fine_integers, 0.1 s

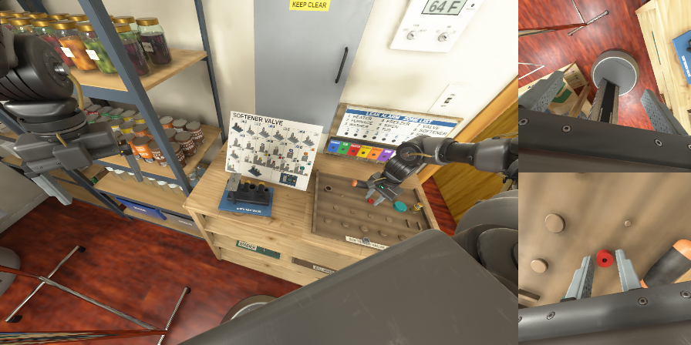R 349 -639 868, 0 0 -100, 99 15 0, 32. L 436 196 1232, -10 10 -99, 25 -96 -13, 110. Head -20 48. Camera 124 -27 1512, 63 -23 -74, -34 -94 0
34891,-63926,86826,20490,23804,46,3182,43615,19601,123171,-29976,-3864,1235,11000,-3492,8383

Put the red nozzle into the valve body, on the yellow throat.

34914,-63967,86565,20487,23795,51,3182,43614,19600,123180,-29977,-3864,1233,11000,-3487,8384
